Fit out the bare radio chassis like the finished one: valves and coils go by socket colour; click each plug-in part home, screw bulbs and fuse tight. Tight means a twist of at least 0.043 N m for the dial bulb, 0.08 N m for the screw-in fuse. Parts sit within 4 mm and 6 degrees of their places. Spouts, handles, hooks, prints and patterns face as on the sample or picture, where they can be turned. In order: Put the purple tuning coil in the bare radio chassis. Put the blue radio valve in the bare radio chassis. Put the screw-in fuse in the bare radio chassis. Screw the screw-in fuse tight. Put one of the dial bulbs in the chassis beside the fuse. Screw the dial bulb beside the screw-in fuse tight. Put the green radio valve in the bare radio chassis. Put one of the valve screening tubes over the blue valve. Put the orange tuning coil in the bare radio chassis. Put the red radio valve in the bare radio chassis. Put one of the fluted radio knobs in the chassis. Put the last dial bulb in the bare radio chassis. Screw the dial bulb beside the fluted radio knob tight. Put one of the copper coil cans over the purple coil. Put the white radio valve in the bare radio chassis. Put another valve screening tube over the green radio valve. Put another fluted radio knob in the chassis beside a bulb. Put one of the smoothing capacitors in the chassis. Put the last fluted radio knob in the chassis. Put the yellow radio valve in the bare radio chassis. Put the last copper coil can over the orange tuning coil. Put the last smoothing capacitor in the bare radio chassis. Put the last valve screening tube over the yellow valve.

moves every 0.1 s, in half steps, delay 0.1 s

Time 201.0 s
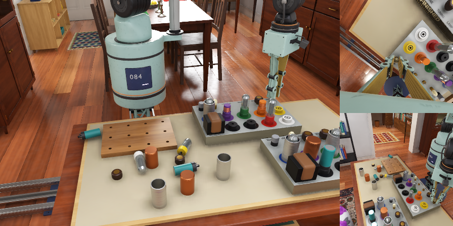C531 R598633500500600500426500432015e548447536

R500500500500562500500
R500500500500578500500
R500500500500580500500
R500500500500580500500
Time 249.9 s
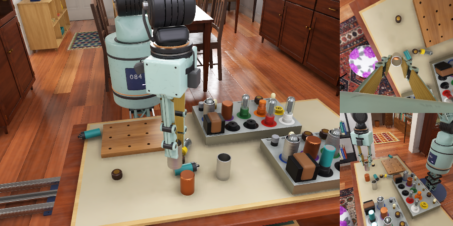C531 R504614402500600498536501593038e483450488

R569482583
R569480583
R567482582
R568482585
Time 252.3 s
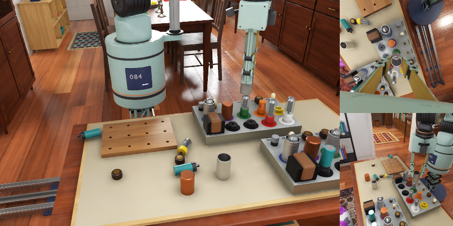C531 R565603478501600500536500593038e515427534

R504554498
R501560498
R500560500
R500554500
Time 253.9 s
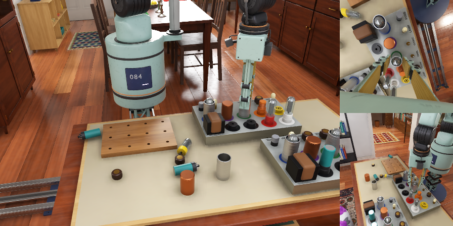C531 R566627477500600500536500593051e526440522

R500494500
R500476500
R497454498500500500494
R483436490
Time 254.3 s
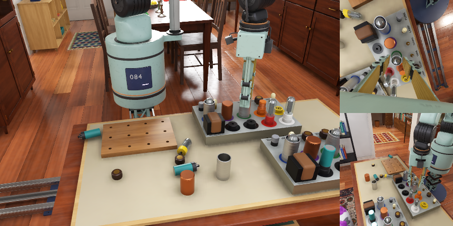C531 R565623477501600500536500593051e525439523

R463432476
R436454462
R416486450
R408510443
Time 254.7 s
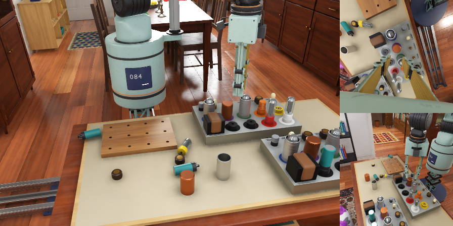C531 R555611471501600500536500593045e515431527

R407514445
R409516446
R408518443498500503500
R408518443
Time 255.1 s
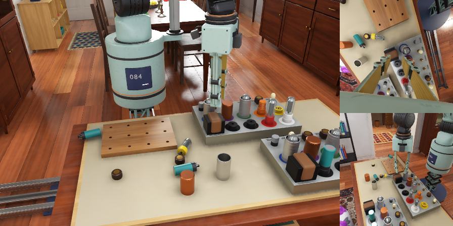C531 R535615459502600501536498593045e503432518

R407518445
R407516445
R407516445
R407518445
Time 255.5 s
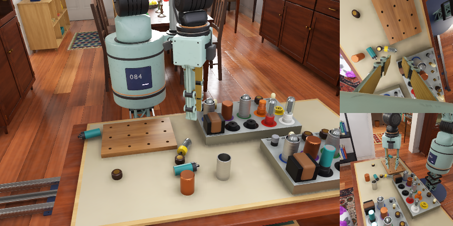C531 R515618446502600501536498593045e492435508

R408518443
R407516445
R409516446
R408518443
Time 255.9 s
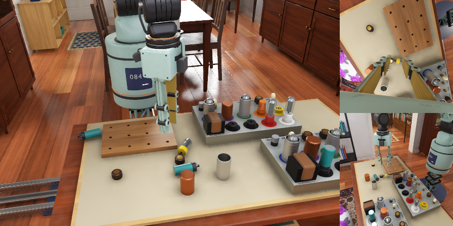C531 R495621434502600501536498593045e480439500

R408518443
R407518445
R408520443
R412526445
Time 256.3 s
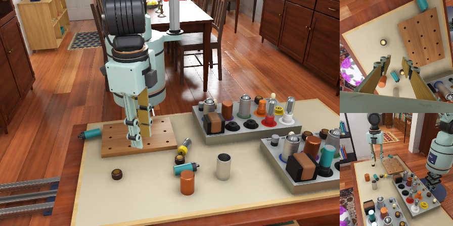C531 R475625422502600501536498593045e468444492

R419536449
R441550462
R464558478
R485550491
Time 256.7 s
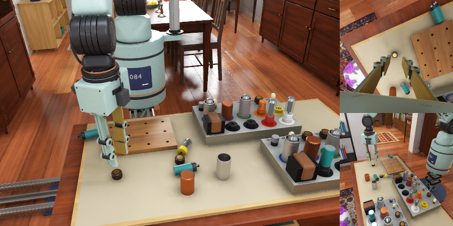C531 R459634413502600502536498593045e457453483

R496534495
R501518498
hold
hold
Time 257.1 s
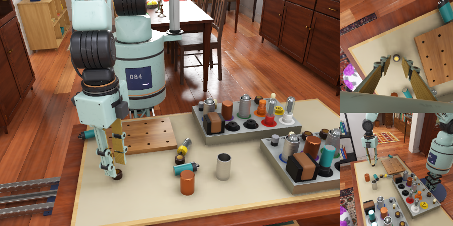C531 R458640412501600501536499593045e457458478

hold
hold
R499518502
R500534500
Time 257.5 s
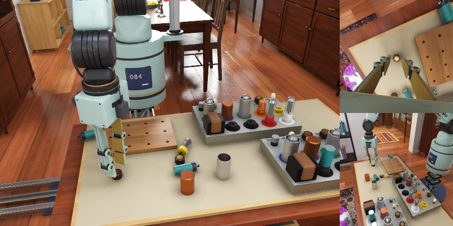C531 R458640412500600500536500593045e457458478

R500536500
R502526501499500502500
R500514500
hold
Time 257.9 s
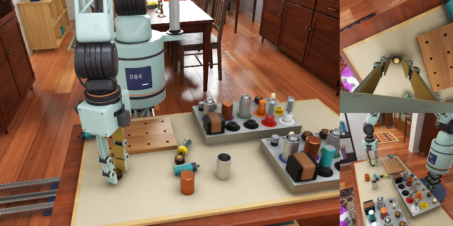C531 R458647412500600500536500593045e457462475

hold
R500500500498500499473
hold
R500498500500500500500
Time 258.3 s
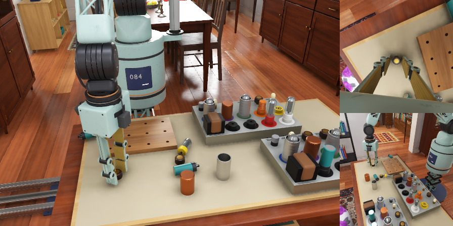C531 R458648412500600499536501593045e457463475

hold
hold
hold
hold
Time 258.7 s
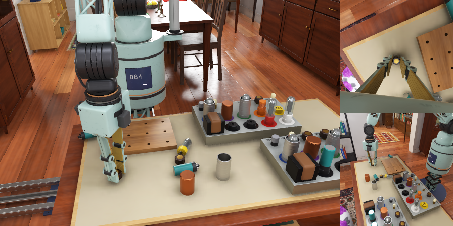C531 R458647412500600500536501593029e457462475

hold
R502478501
R508456507
R523438523
R541436536
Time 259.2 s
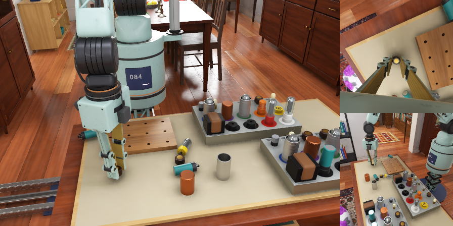C531 R459642412500600499536501593028e458459477

R560444552
R572460559
R579472563
R579474566
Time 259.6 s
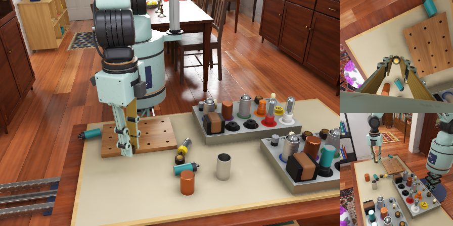C531 R471631423499600498536502593028e466447489

R579476566
R578476568
R578476568
R579476566
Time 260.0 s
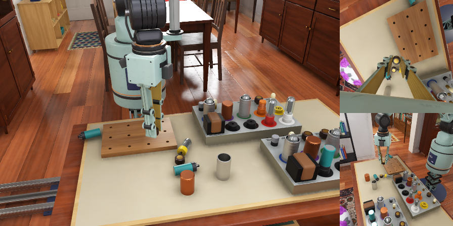C531 R488625437499600498536502593028e477439499

R579476566
R579476566
R579476566
R579476566
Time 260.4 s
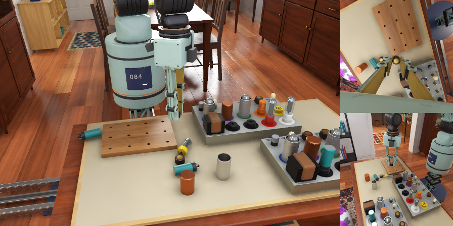C531 R505619452499600498536502593028e487433510

R578476568
R578476565
R579476566
R579476566
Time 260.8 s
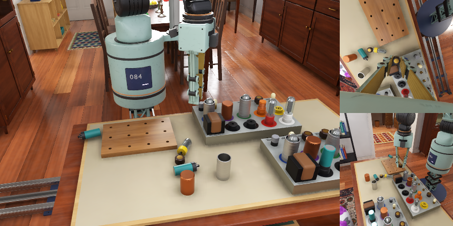C531 R522614467499600498536502593028e496427522

R579478566
R579482566
R580496569
R578514565
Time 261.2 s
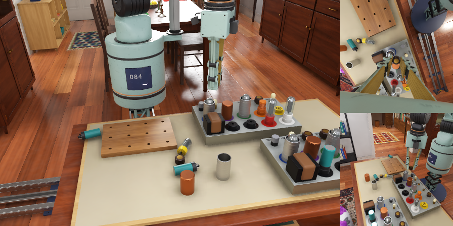C531 R539609481498600498536503593028e505423533

R564546552
R545572538505500496500
R524582519
R509570505
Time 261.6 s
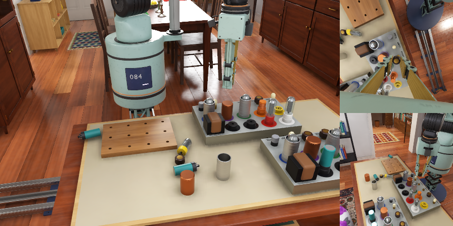C531 R553618493498600499536502593028e518428534

R500552500
R500536500
R500516500
hold
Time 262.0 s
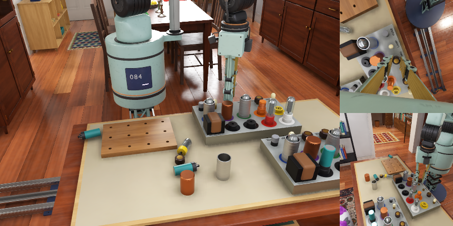C531 R554629494500600500536500593028e524436527

hold
hold
hold
R502508501
R502516501
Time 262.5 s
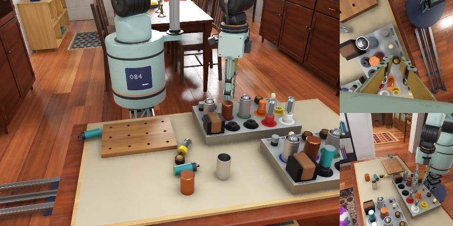C531 R554630494500600500536500593028e524436527

R501518498
R500514500
R500508500
hold
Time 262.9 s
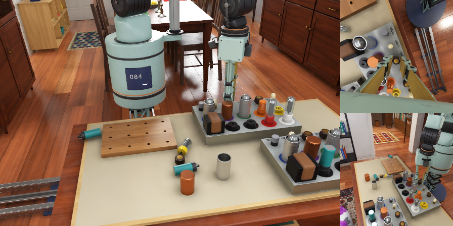C531 R554633494500600500536500593028e526438525

hold
R500512500
R500526500
R500530500
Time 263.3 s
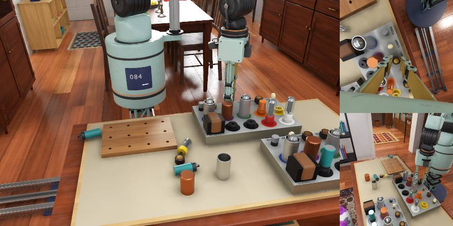C531 R554635494500600500536500593028e527439524

R500530500
R500532500
hold
hold
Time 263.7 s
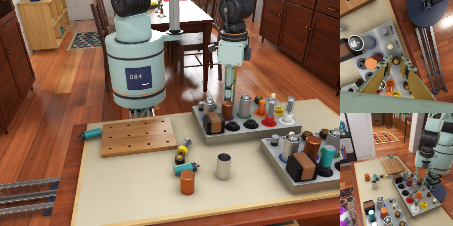C531 R554637494500600500536500593029e528441522

hold
R500508500
R500498500
R500494500
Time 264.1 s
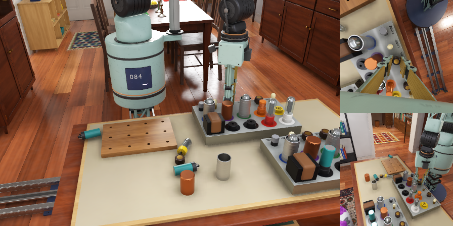C531 R554637494500600500536500593028e528441522

hold
hold
R500494500500500500512
hold
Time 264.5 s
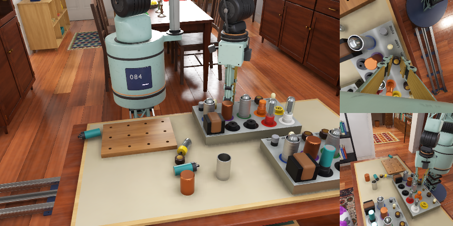C531 R554637494500600500536500593028e528441522

hold
hold
R500490500
R499468502501498503500
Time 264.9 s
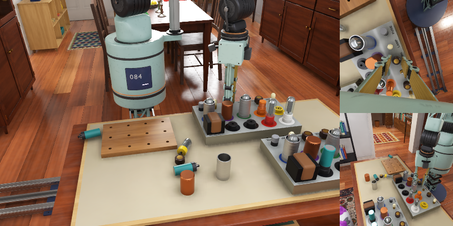C531 R554636493500600500536500593040e528440523

R489442498500496507505
R475424495500490512500
R452426487500486516500
R424444483500486519500
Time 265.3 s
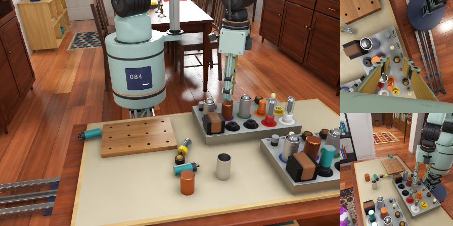C531 R552625493496600500532502595045e522433530

R407472477500484519500
R398494476499484521500
R394506474500484523500
R393512476500484523500
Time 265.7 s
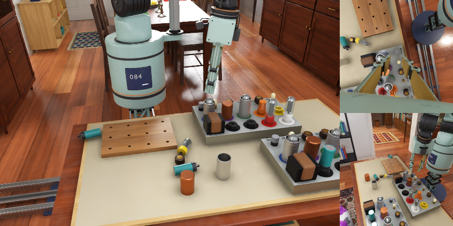C531 R533617489484599499521505598045e513428531

R393514476498486522500
R393514476498486522500
R395514477498484522500
R395514477497484524500
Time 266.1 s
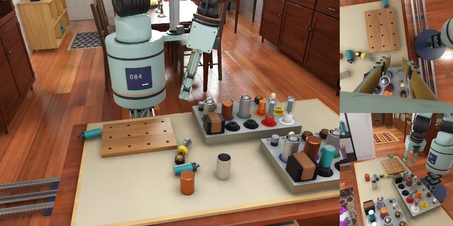C531 R510620483472596497509506599045e508430524

R396512475497484524500
R396514475498484522500
R395514477498484522500
R395514477496482523500
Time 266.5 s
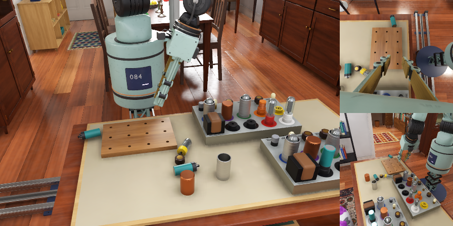C531 R487622478459591493496506600045e503433516

R396512475496482523500
R395512477498484522500
R396514475498484522500
R396514475498484522500
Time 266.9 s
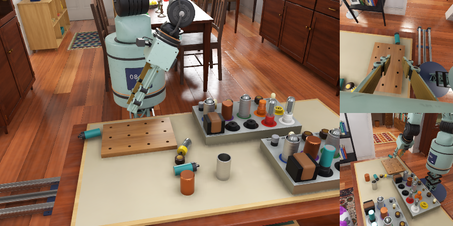C531 R464625472449585487483505598045e497438507

R397512478498484522500
R395512477496484523500
R407518480497484521500
R430530484499486518500
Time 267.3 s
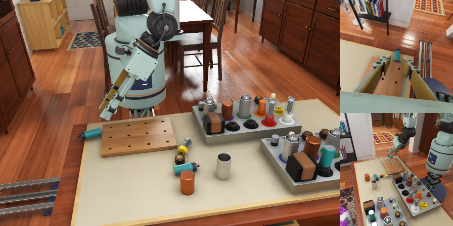C531 R441628467440577480471502596045e488445495

R455536489498490515500
R480534498
R497524501
hold
